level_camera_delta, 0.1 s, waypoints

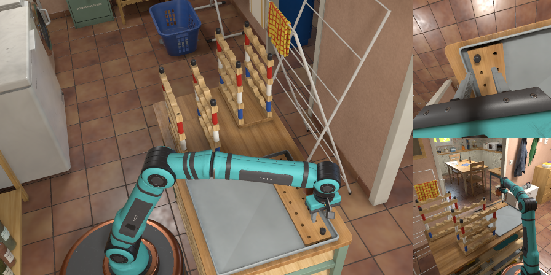R 294 1353 899, 0 100 1, -96 0 -29, 42. Base. Camera 2300, -6 71 70, 100 8 0

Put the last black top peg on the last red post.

R515530485499501500500 B500501500
